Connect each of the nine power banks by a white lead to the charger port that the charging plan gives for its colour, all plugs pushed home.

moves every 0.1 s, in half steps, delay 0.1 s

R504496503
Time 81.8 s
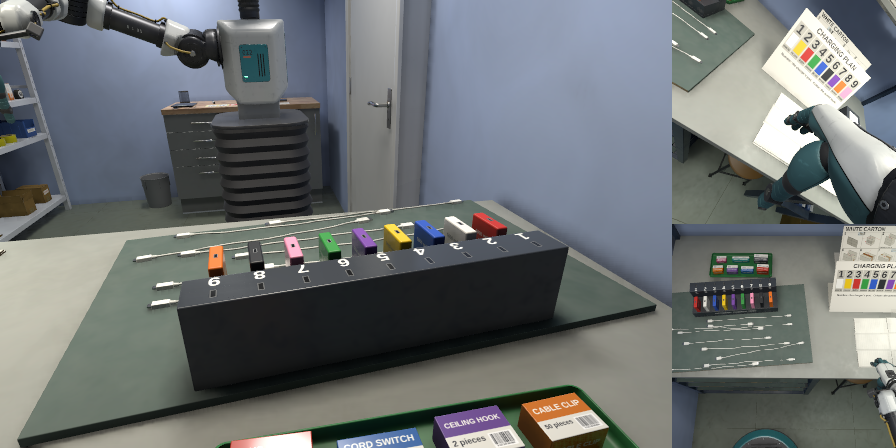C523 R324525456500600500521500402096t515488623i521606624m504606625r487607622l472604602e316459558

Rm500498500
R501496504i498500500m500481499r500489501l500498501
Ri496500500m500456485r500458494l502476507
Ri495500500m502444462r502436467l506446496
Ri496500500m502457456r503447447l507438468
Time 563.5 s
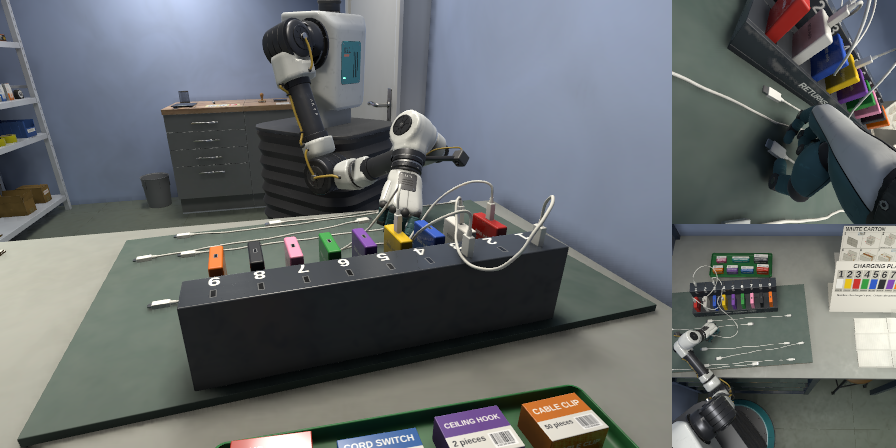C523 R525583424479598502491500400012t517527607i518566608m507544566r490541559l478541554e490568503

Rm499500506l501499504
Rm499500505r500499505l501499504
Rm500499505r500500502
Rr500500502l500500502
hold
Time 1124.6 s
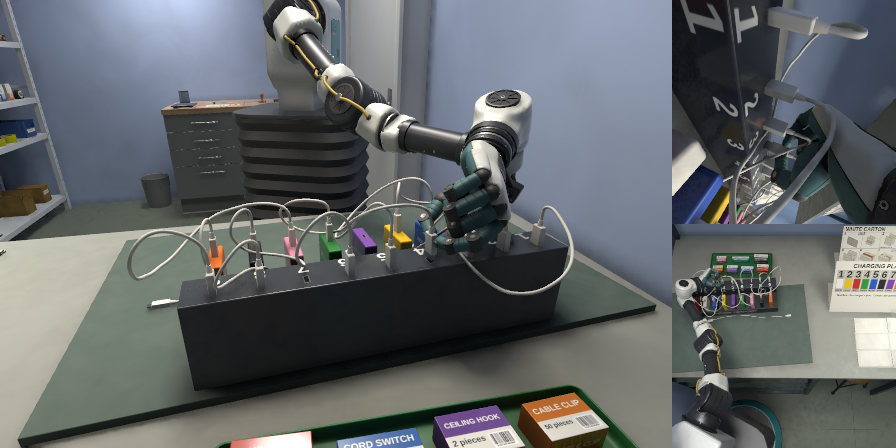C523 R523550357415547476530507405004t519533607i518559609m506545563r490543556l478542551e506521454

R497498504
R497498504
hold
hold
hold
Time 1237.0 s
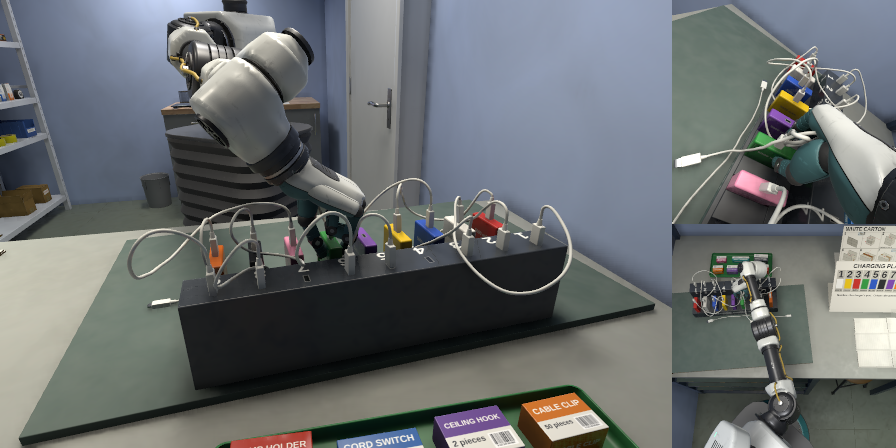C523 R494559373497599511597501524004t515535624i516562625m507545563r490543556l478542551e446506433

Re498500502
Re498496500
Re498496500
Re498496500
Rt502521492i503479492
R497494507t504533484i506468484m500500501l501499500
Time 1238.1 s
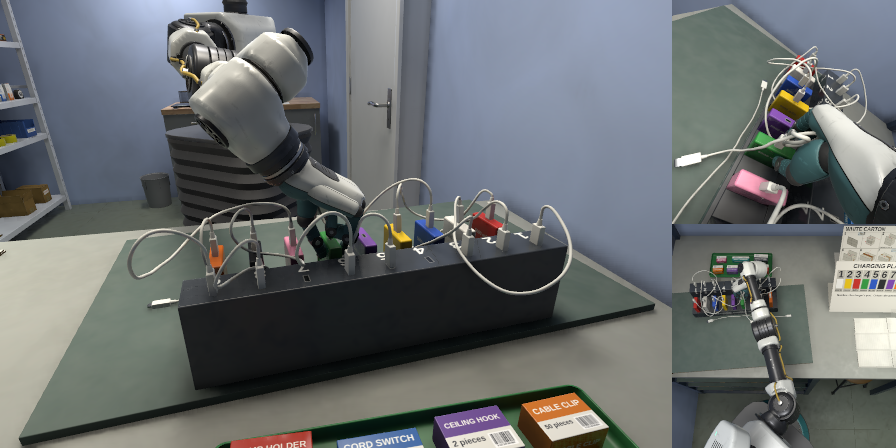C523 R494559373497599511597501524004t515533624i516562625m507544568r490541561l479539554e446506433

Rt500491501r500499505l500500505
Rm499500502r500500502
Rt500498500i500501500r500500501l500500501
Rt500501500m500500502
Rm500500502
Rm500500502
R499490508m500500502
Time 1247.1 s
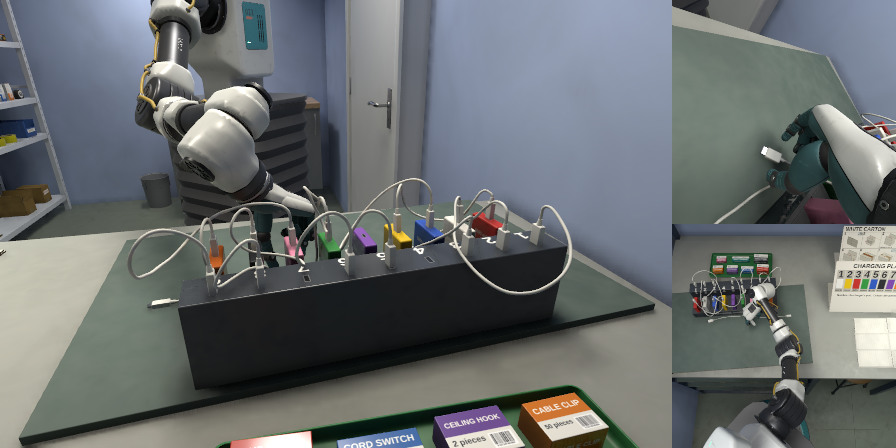C523 R475574396506600496565500576028t515517625i515577625m507543574r490541566l478539560e418520445

R499496504
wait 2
R504500503498498500500t500506500i500495500
R508504501498496500500
R512508502498496498500t500506500i500495500
R512510500498494498500t500501500
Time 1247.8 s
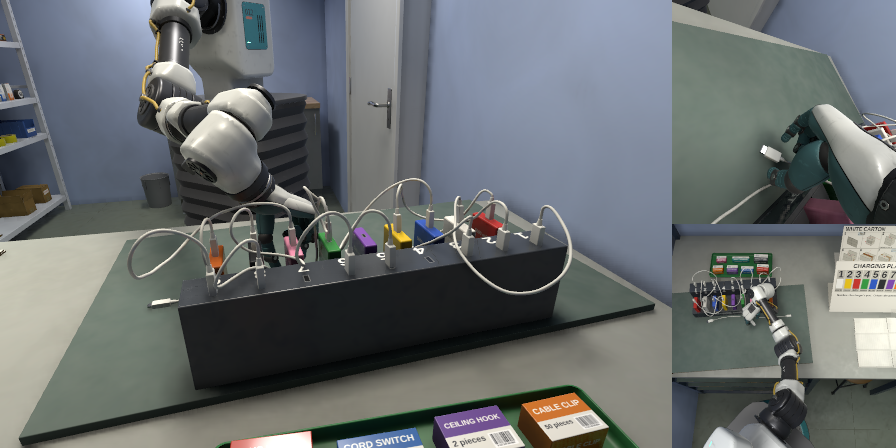C523 R477575396506600495564500577022t515522625i515573625m507543574r490541566l478539560e421520445

R510512502t500511498i501489498m500500499r500500499l501500499
R507510503498496500500t500502500i500497500m499500500r500499500l501500500
R502508502t501514497i502486497m500500499r500500498l500500499
R502506502t500497501i500503501m500500501r500500501l500500501
R499504504
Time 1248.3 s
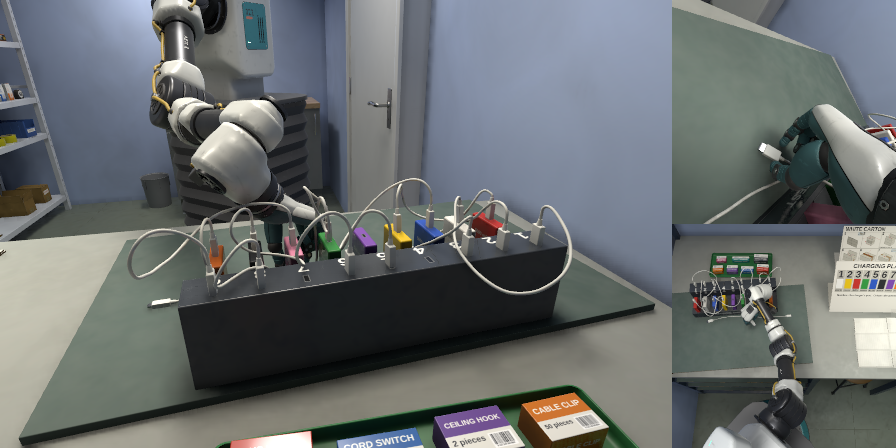C523 R479579396507600494561500579007t516531623i516563624m506543574r490540565l479539559e425519446

Rr500500501
R497498504i499503500
Rl500500499
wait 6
R499496506
hold
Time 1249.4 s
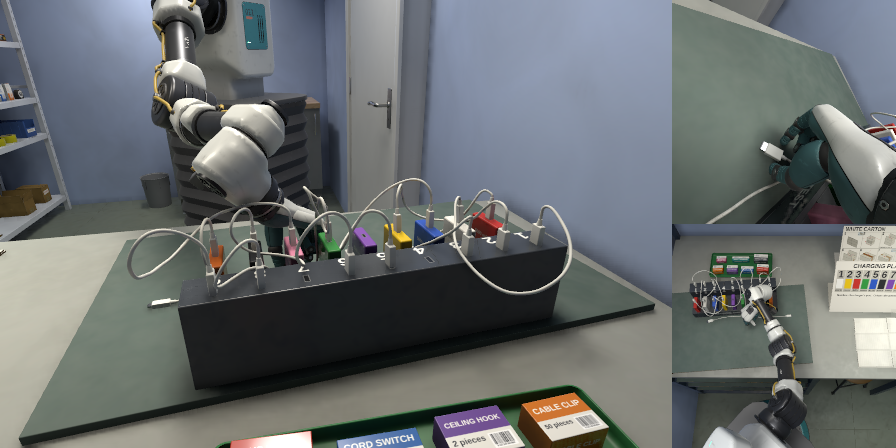C523 R479580396507600494561500579016t515525625i515569625m507543575r490540566l478539559e425519446

hold
hold
R500496502
R500498502
hold
hold
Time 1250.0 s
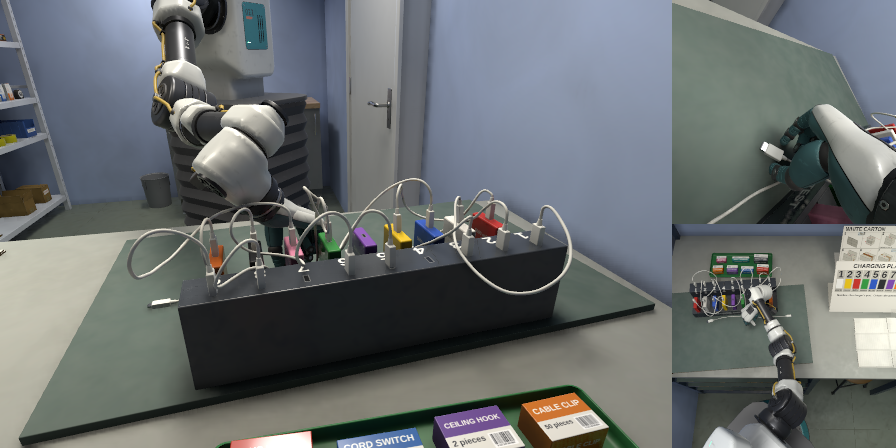C523 R479580396507600494561500579016t515525625i515569625m507543575r490540566l478539559e425519446

hold
hold
R497498504
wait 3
R499496504498498502500t500505499i500498500m500500499
R499496506495496505500t501515496i501489497m500500498r500500498l501501499
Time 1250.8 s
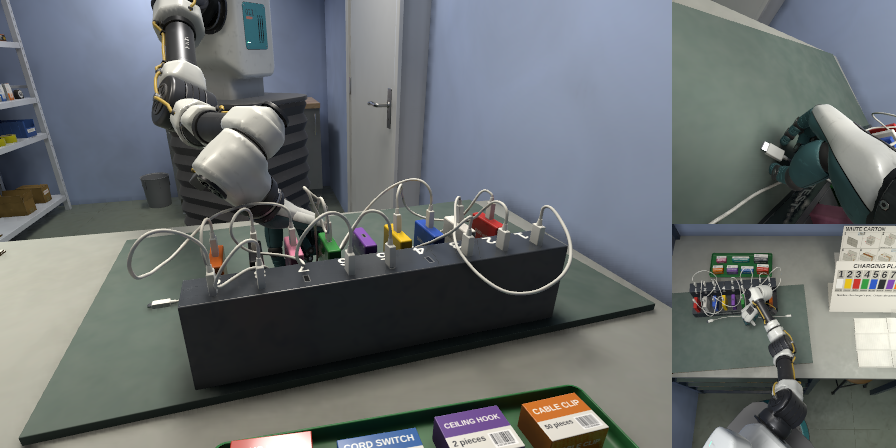C523 R479580396507600494561501579015t515526625i515569625m507543575r490540566l478539559e425519446

Rt502525492i503478493m500500497r500500497l501500497
Rt503527489i504474490m500500497r500500497l501500497
R500494502500498500500t502517494i503483494m500500497r500500497l501500497
Rt501508498i502491498m500500497r500500497l501500497
R499496504t500503499i501496499m500500497r500500497
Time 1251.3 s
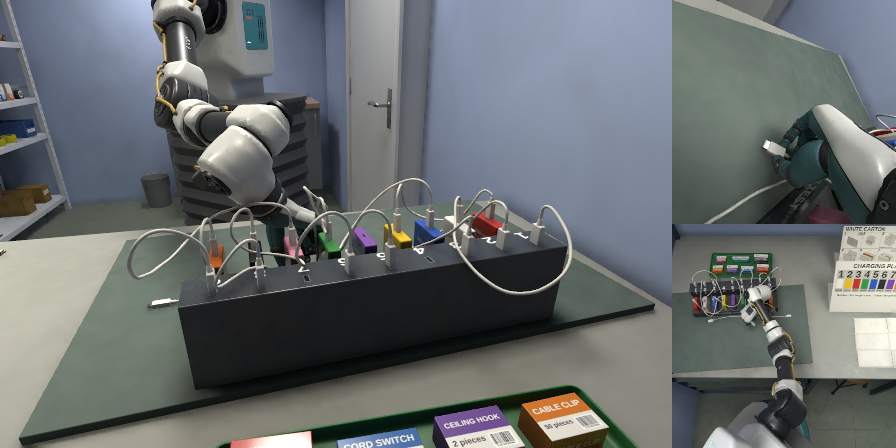C523 R479580396505600492559503581002t516536623i516561624m507543570r490540562l479539555e426520446

Rt500501500i500499500m500500497r500500497l500500498
Rt500499500i499500500m500500497r500500497l500500498
Rt500499501i499502501m500500497r500501498l500501499
Rt500503499i500498499m500501499l500501500
Rt501508498i501493498m500501499r499502499l500501500
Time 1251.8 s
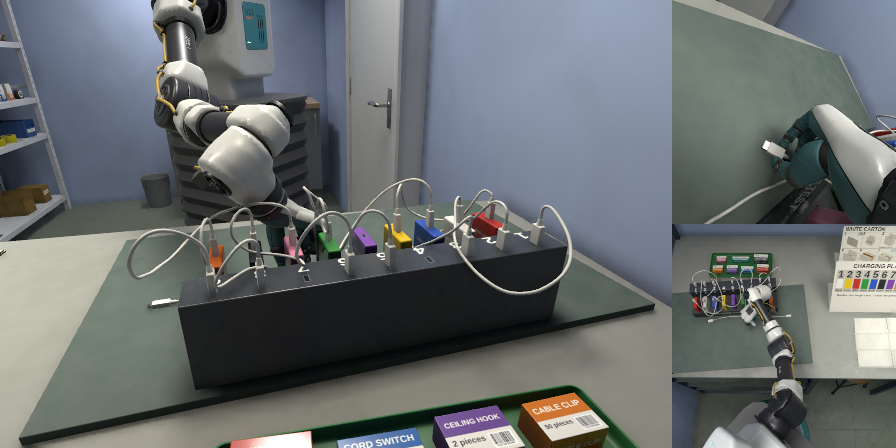C523 R479580396505600493559503581005t515534623i515563624m507544566r490540559l479540553e426520446

Rt501509497i502491497m500501498l500501499
Rt501510497i502491498r500501498
Rm500501498r500501498
Rl500501499
Ri501490497r500501499
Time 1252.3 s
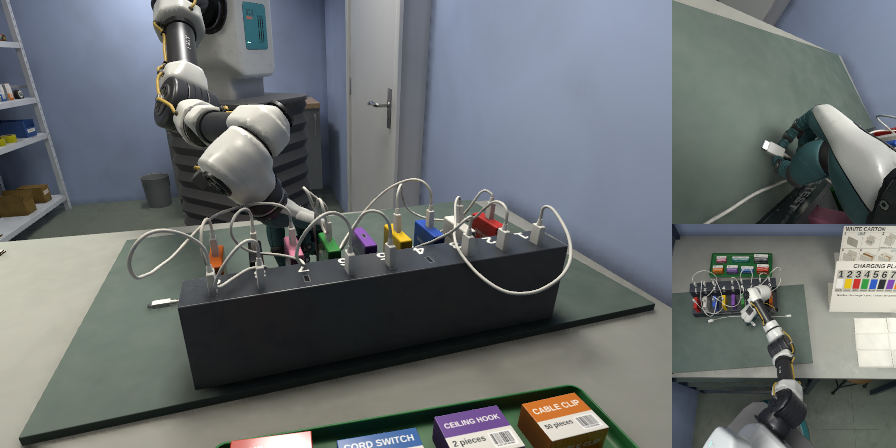C523 R479580396505600493559503581003t516535623i517562624m507545563r490542557l478541552e426520446

Rt501510497
Rm500500499
hold
R500490502
R500486502
R499480504
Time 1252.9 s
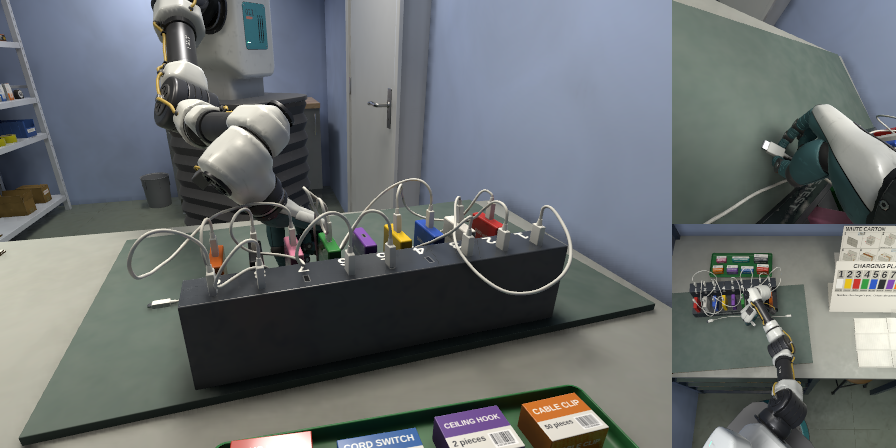C523 R479580396505600493559503581003t516535623i516562624m507545562r490543556l478542551e426520446

R497480504
R497478504
R499480504
R499486504
hold
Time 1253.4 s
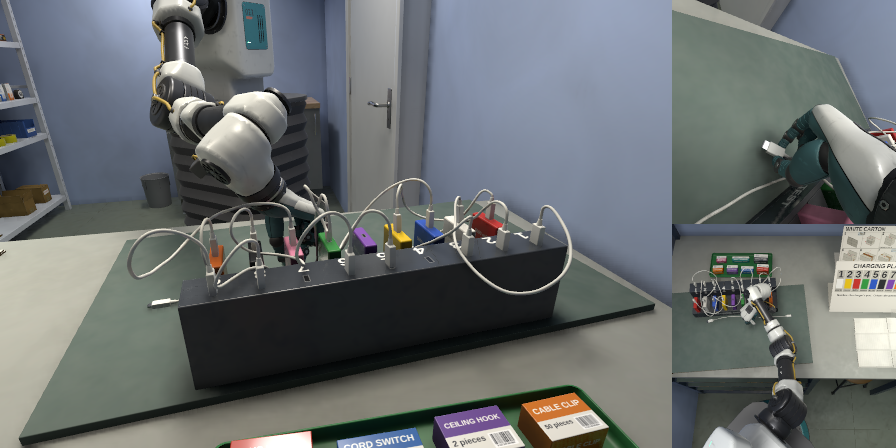C523 R479576396505600492559503581003t516535623i516562624m507545562r490543556l478542551e424520446

hold
hold
R498488510500506500500
R495480517500510498500
R491472525500516498500
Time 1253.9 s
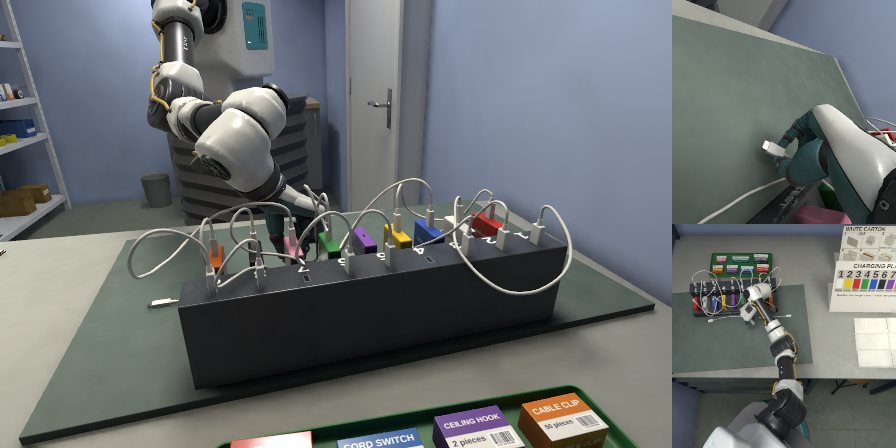C523 R478574398505600492562503579003t516535623i516562624m507545562r490543556l478542551e421521446

R490464531501522496500
R491460537503526496500
R492460541502526498500
R495466540502524498500
R497472536502524498500
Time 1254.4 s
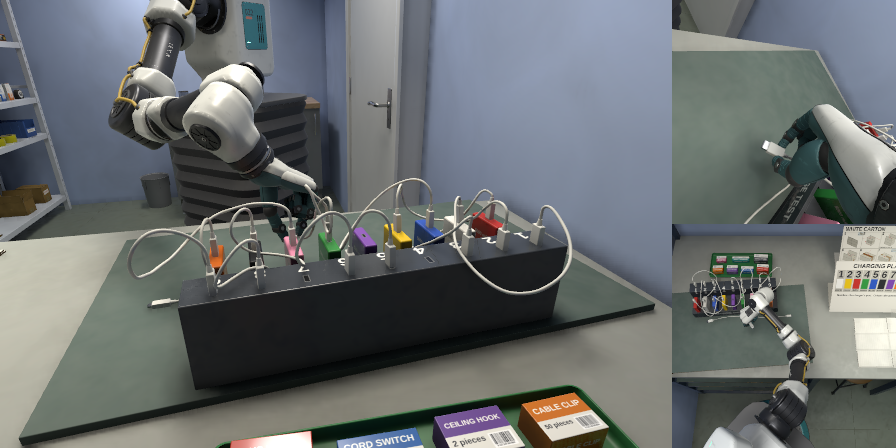C523 R476566406505600492577501564003t516536623i516562624m507545562r490543556l478542551e402523447

R498474534502524500500
R500474533502524500500
R500476535502522500500
R500480535502520500500
R500482533502516500500
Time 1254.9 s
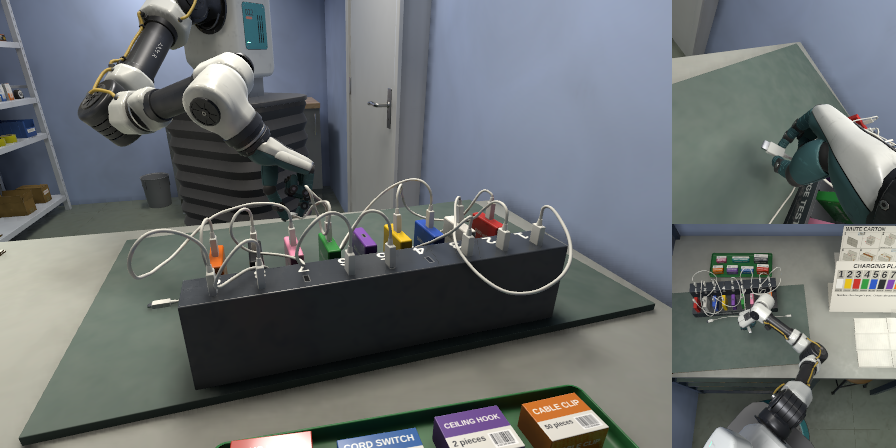C523 R476560414503600493588501548003t516536623i516562624m507545562r490543556l478542551e390521448

R501486529502512500500
R501488525502510500500
R501490525502508500500
R500492524502508500500
R499492526502506500500
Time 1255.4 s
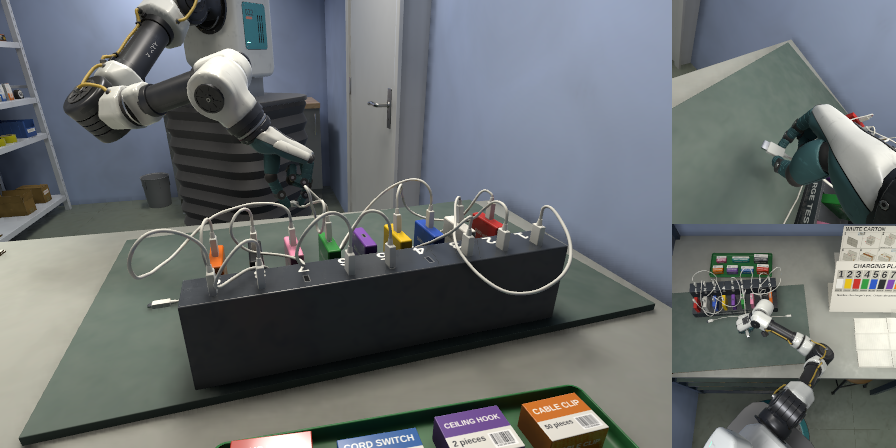C523 R476558420502600494592500540003t516536623i516562624m507545562r490543556l478542551e384519448

R499492526500506500500
R501492525500506500500t502510497
R502494521500506500500
R501494518502506500500
R499494516
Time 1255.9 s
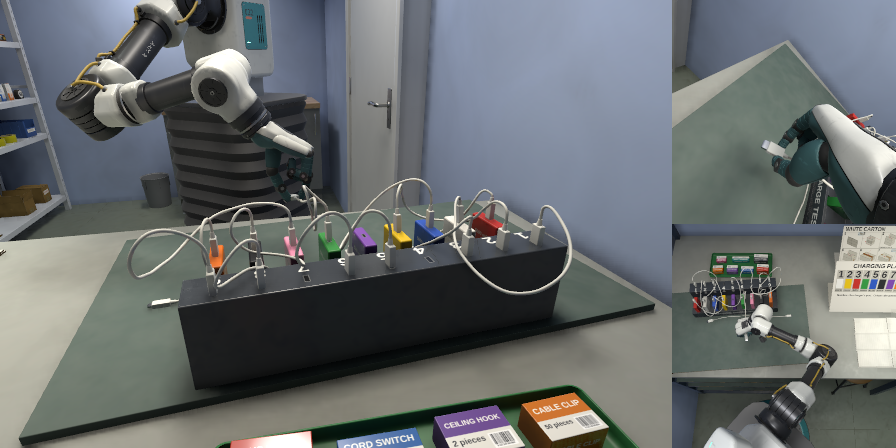C523 R476557426502600495594500535003t516536623i516562624m507545562r490543556l478542551e381518449

R500494510500502500500
R501496506
R501498504
hold
hold
hold
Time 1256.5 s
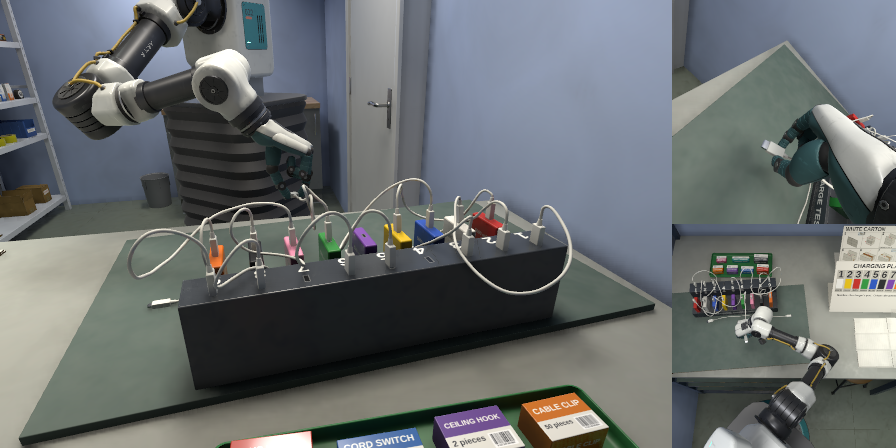C523 R476557427502600495594500534003t516536623i516562624m507545562r490543556l478542551e380518449

hold
hold
R504498501
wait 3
R501498504500502500500
R500498508
R501498514500502500500
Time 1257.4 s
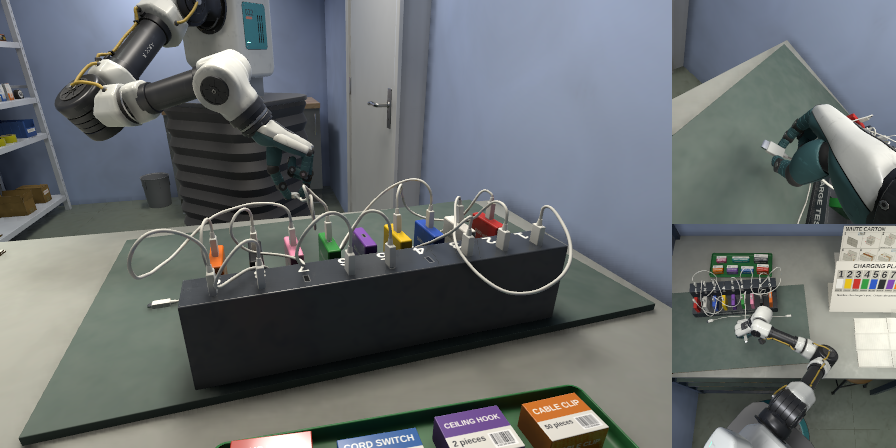C523 R476557427502600495594500533003t516536623i516562624m507545562r490543556l478542551e380519450

R501498514500502500500
R501496514
R499496514
R497498514
R497498514
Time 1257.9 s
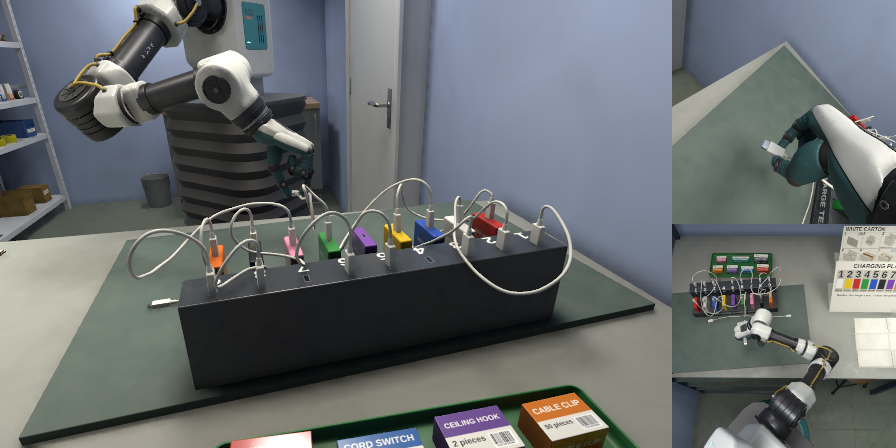C523 R476557430502600495595500532003t516536623i516562624m507545562r490543556l478542551e379519450

R497498514
R499498514
R499498514
R499498514
R497496514
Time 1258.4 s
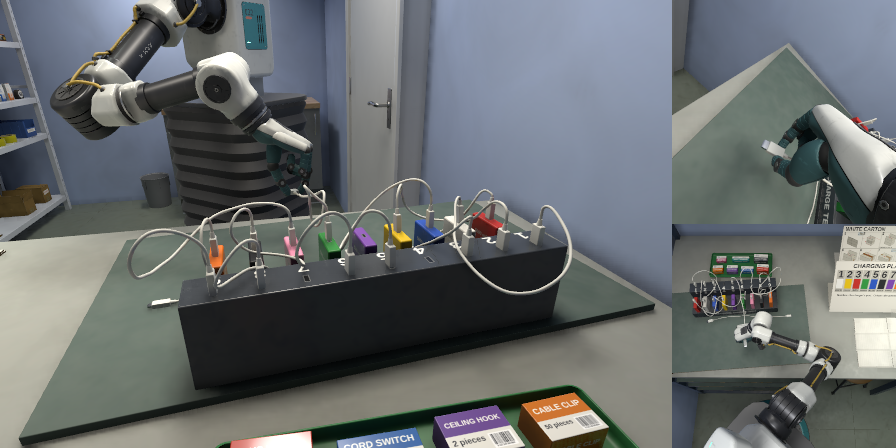C523 R475557433502600495595500532003t516536623i516562624m507545562r490543556l478542551e377518451

R497496514
R497498514
R499498516
R499498516
R499498514
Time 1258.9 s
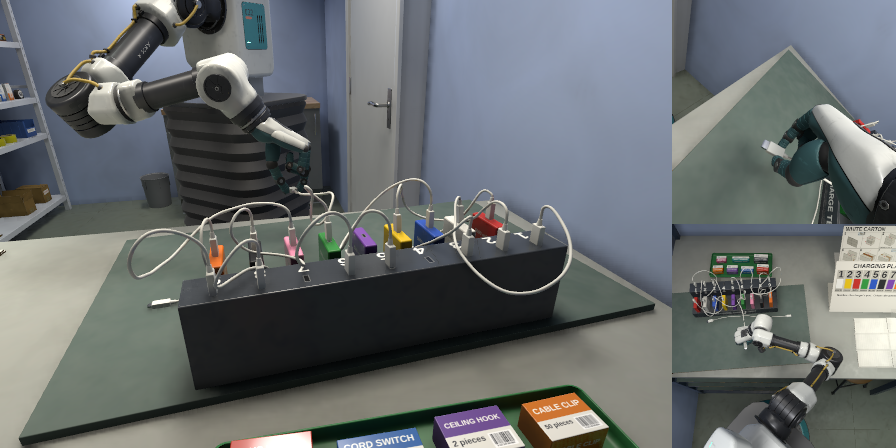C523 R474557436502600495595500532003t516536623i516562624m507545562r490543556l478542551e375517451

R498498512
R499498514
R499498514
R499498514
R499498514
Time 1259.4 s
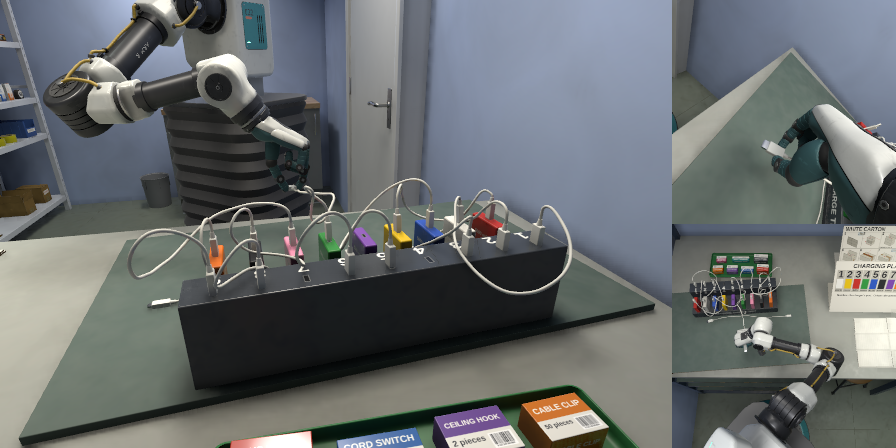C523 R473557439502600495595500532003t516536623i516562624m507545562r490543556l478542551e374517452

R499498514
R497498514
R497498514
R499498514
R499498514
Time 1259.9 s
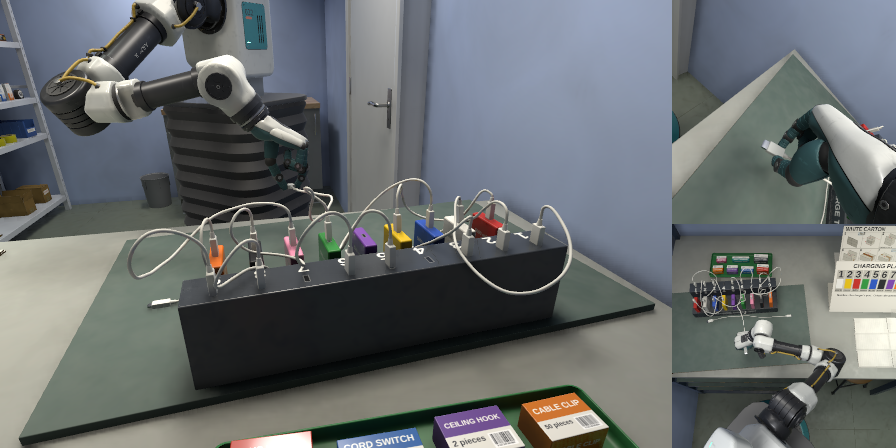C523 R472557442502600495595500532003t516536623i516562624m507545562r490543556l478542551e372517453

R499498514
R499498514
R499498514
R499498514
R500498512
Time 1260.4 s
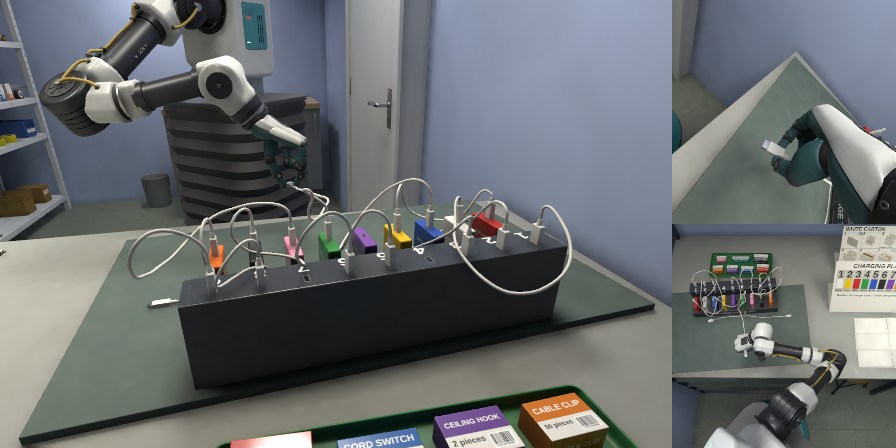C523 R472557445502600495595500532003t516536623i516562624m507545562r490543556l478542551e371517454

hold
hold
hold
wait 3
R504498503
hold
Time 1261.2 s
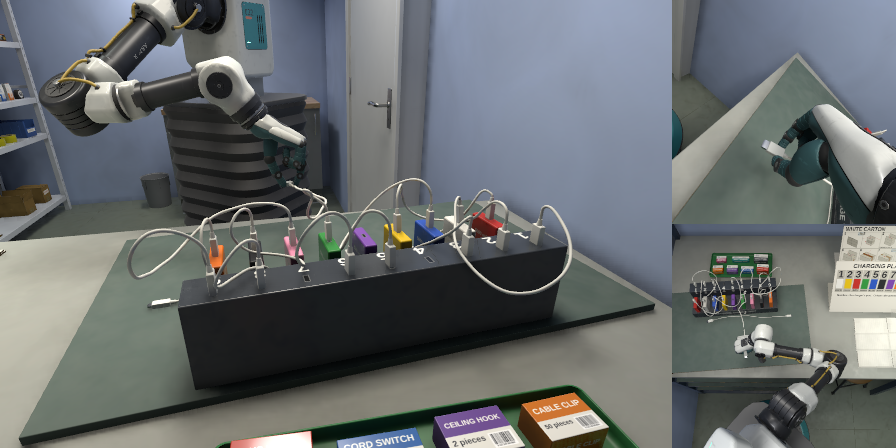C523 R471557446502600495595500532003t516536623i516562624m507545562r490543556l478542551e371517454

hold
hold
R515492485498506500500
R529484467498510500500
R542476449500514502500
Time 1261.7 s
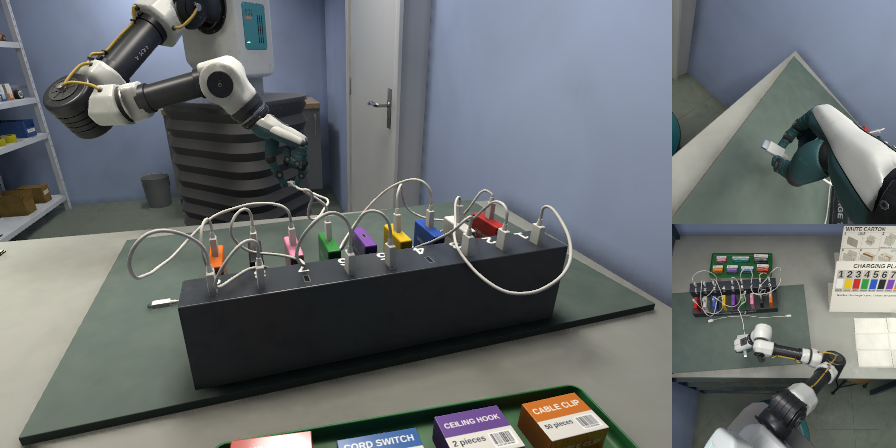C523 R474556443502600495596499529003t516536623i516562624m507545562r490543556l478542551e374520455

R551470436500518502500
R557466425500522500500
R559464422498522500500
R562462418498522500500
R560464418500520500500
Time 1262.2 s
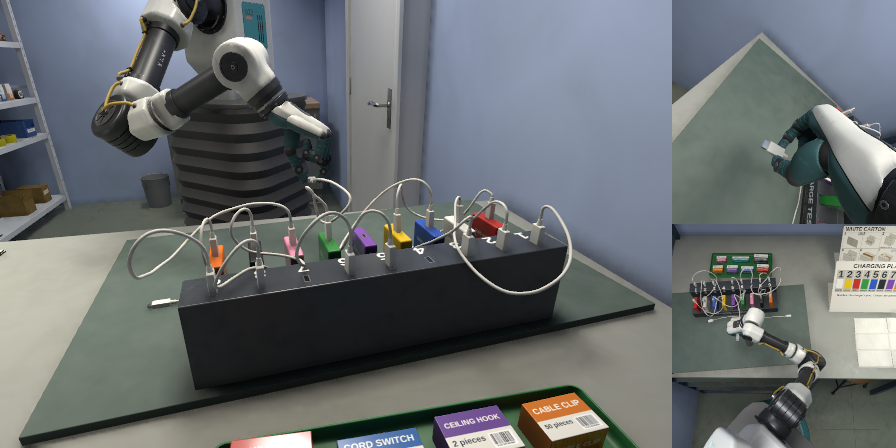C523 R487548424501600495599500512003t516536623i516562624m507545562r490543556l478542551e398530454

R551476422500514500500
R543486425502506502500
R536496427
R532500429502498500500
R529504430502496498500
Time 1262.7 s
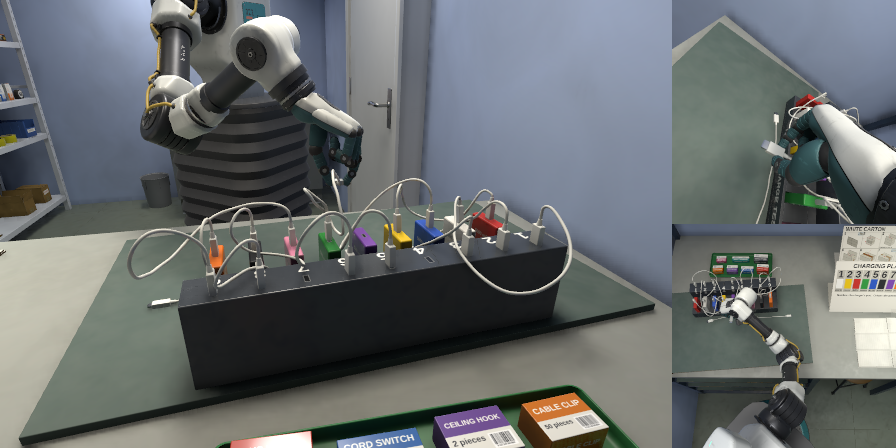C523 R498546404499600497600501506003t516536623i516562624m507545562r490543556l478542551e419526451

R527506432504496499500
R520508447502494500500
R511512461500494500500
R505512474498492500500
R501512482498494500500
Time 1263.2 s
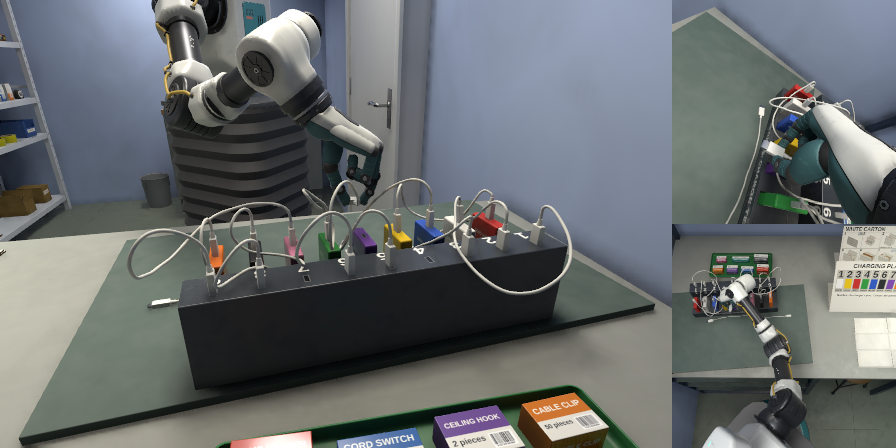C523 R503549391499600500599501512003t516536623i516562624m507545562r490543556l478542551e431518447

R502508490498494500500
R501506494500496500500
hold
hold
hold
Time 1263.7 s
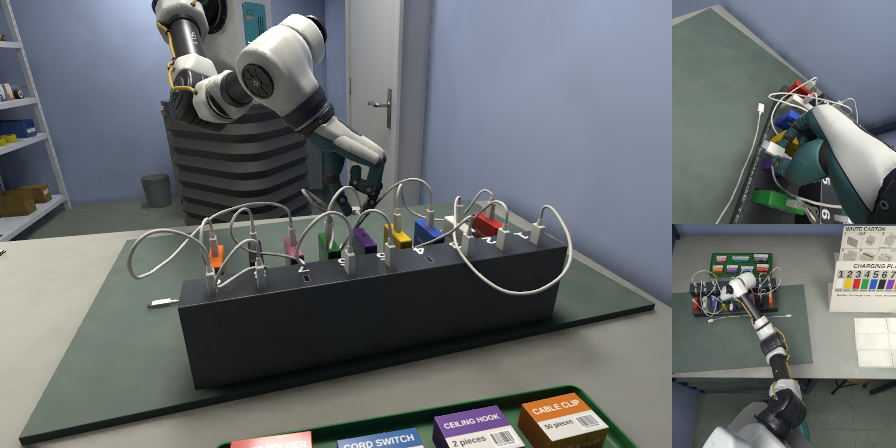C523 R503551389500600500599501515003t516536623i516562624m507545562r490543556l478542551e434516446

hold
hold
R497494504
R495494503
R495494503
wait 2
R502504502500498500500
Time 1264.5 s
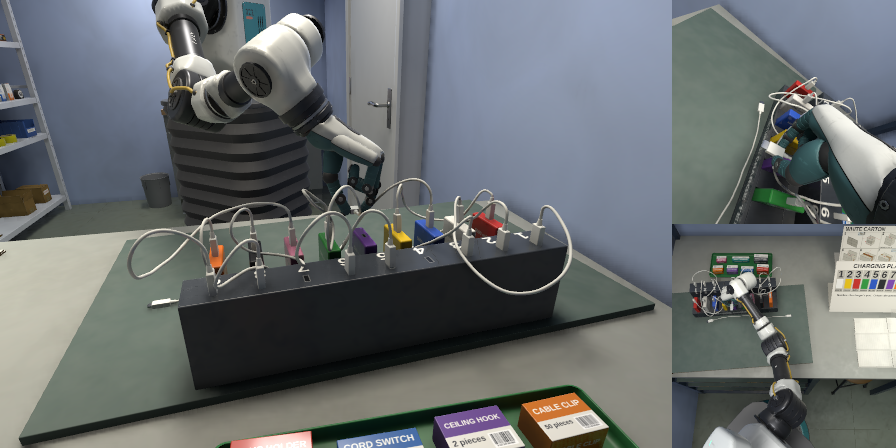C523 R502550389499600500599501515003t516536623i516562624m507545562r490543556l478542551e433517446

R502510502500496498500
R502514502500496498500
R500512502
R499510504
R499506504
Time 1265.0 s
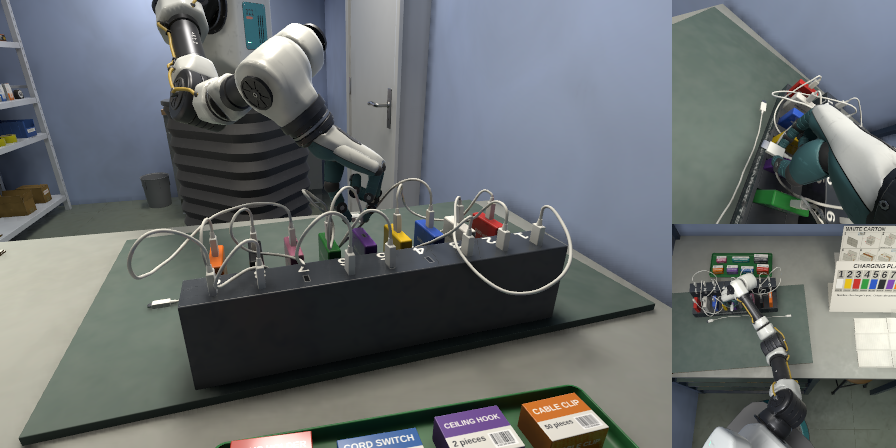C523 R503554389500600500599500517003t516536623i516562624m507545562r490543556l478542551e434517446

R499504504
R499502504
R499502504
R500502502
R500500502
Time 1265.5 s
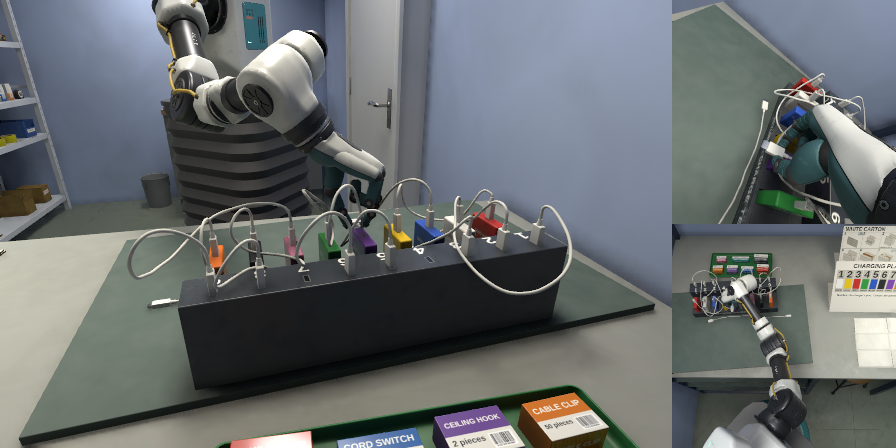C523 R503556389500600500599500517003t516536623i516562624m507545562r490543556l478542551e434517447

R500500502
hold
R497500504
hold
hold
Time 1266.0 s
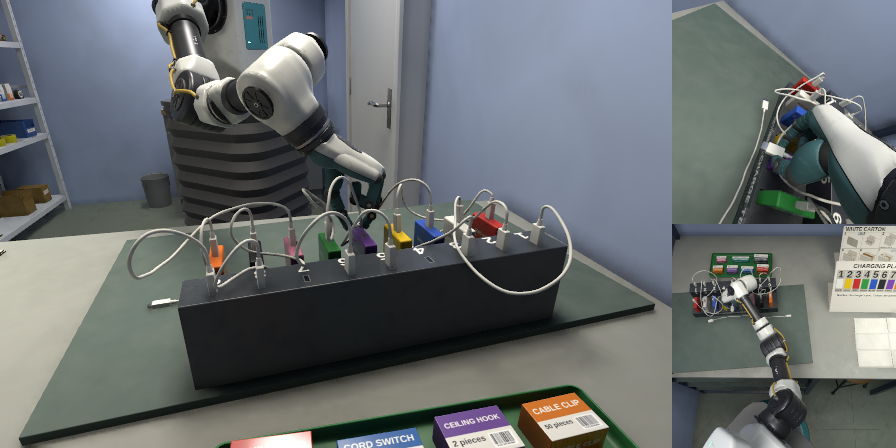C523 R503556389500600500599500517003t517536623i516562624m507545562r490543556l478542551e434517447

R500498502
hold
hold
hold
hold
R500500502
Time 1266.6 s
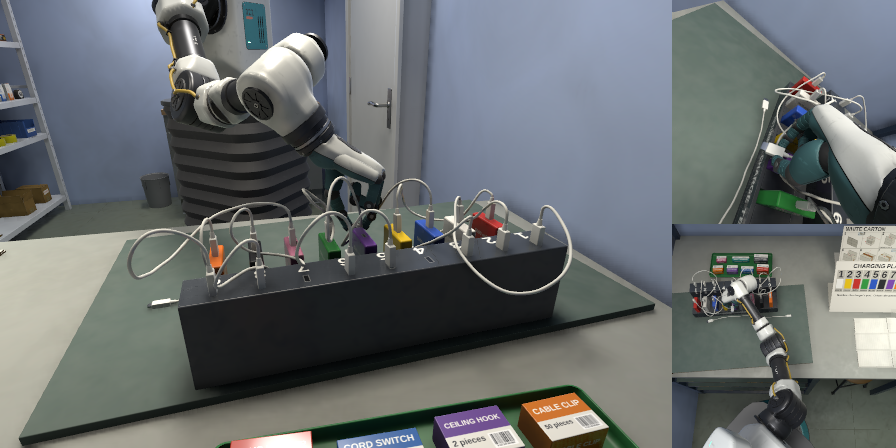C523 R503557389500600500599500517003t517536623i516562624m507545562r490543556l478542551e434517447

R500502502
hold
hold
R499500504
hold
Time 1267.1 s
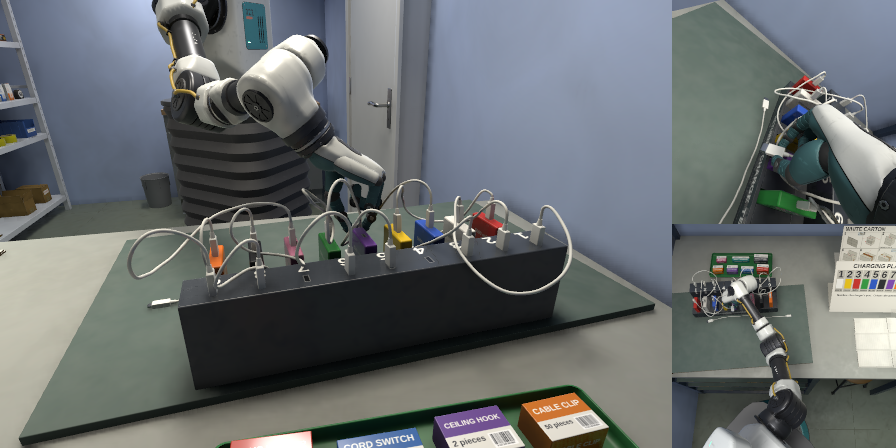C523 R503557389500600500599500517003t517536623i516562624m507545562r490543556l478542551e434517447

hold
hold
R497490504t500513496i502487496
R497486504t501520492i503480492m500500501
R497486504t501521492i503479492
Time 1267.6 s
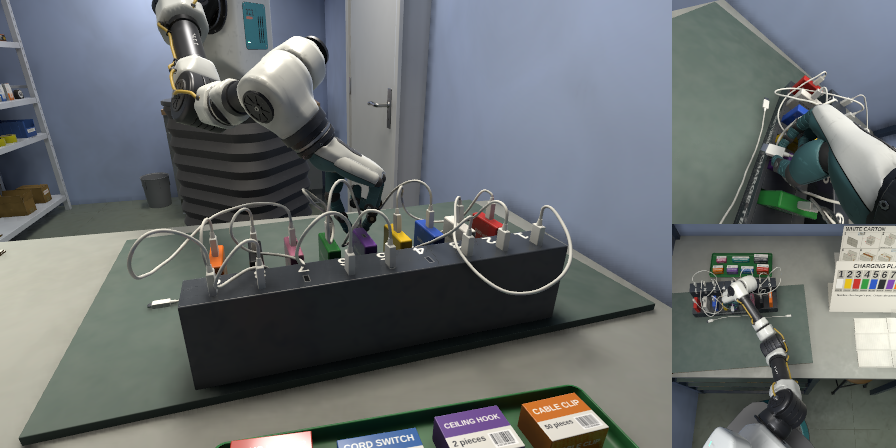C523 R503557389500600500599500517002t516536623i516562624m507545562r490543556l478542551e434517447

hold
hold
Rt502522491i503478491m500500499
hold
R499490504t504533484i507468484
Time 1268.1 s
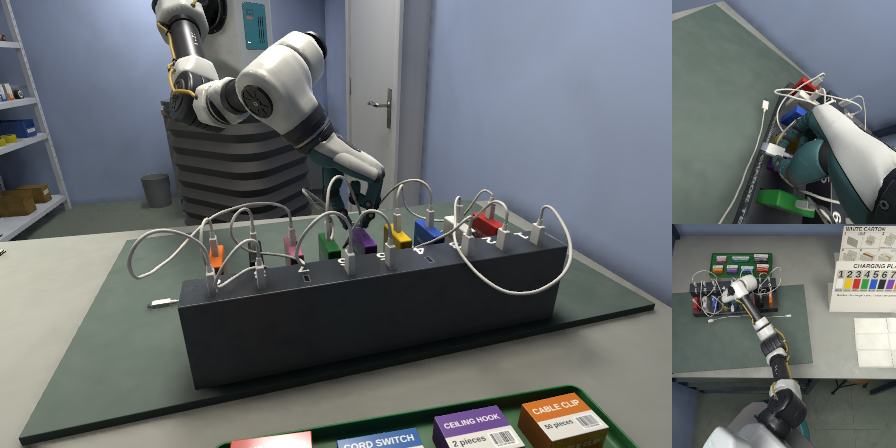C523 R503556389500600500599500517002t516536623i515561624m507545563r490543556l478542551e434517447

R499478506t505538479i508464479
R499468508i508463479
R498462510500502500500t505538478
R495460515500506500500t505538478i508462478
R494458523500508500500
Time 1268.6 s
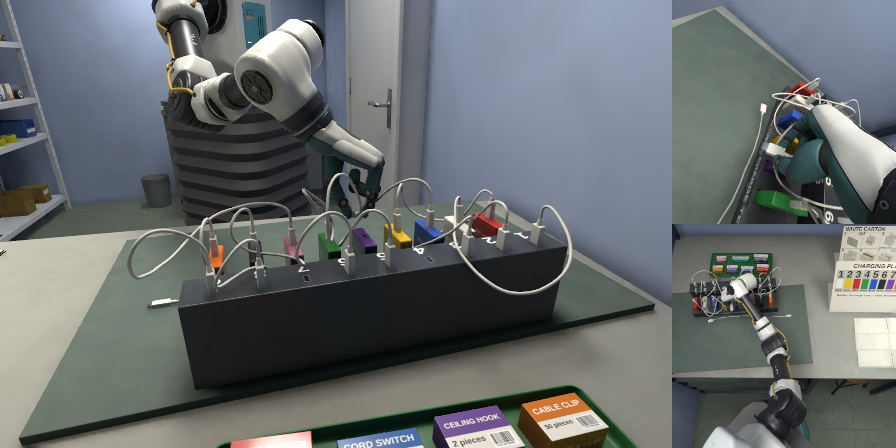C523 R503550390500600500599500516001t516537623i516561624m507545562r490543556l478542551e432517446

R489460537500510500500
R486466550500510500500
R483474560500510500500
R484480564500510500500
R485486556
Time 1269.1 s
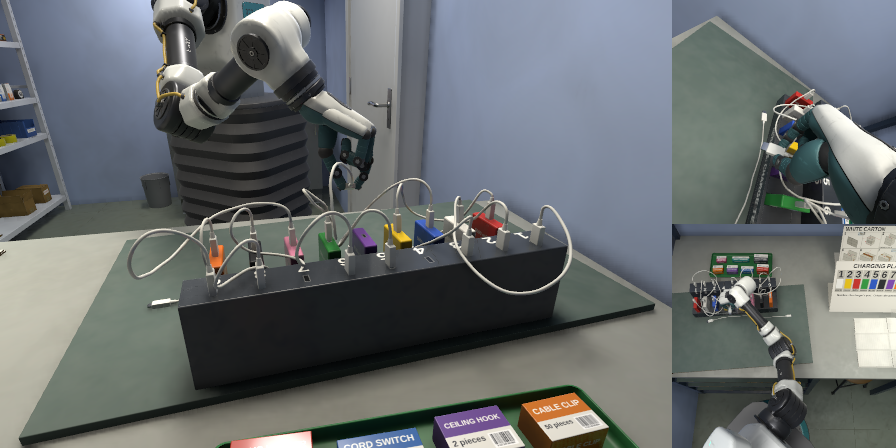C523 R500543401500600499600500507001t515538623i516561624m507545562r490543556l478542551e421524449

R488492541
R493496525
hold
hold
hold
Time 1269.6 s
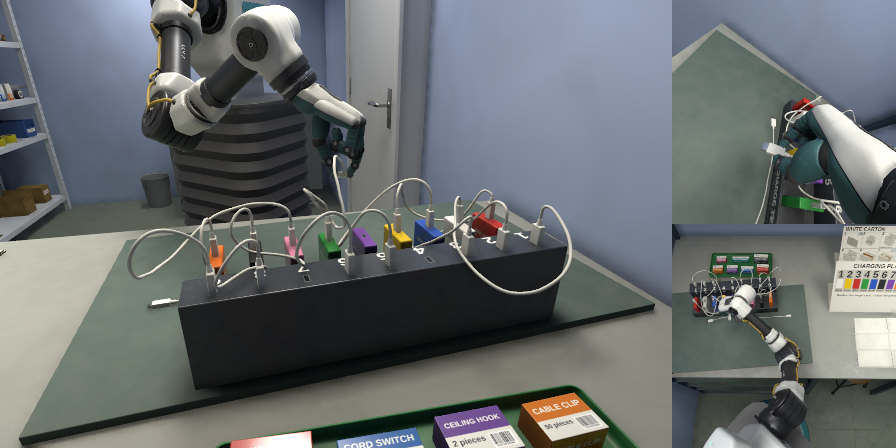C523 R498542408500600500600500505001t515538623i516561624m507545562r490543556l478542551e418526450

hold
hold
R482502497499508506500
R465508491495518513500
R446512486494528521500
R434512484492532523500
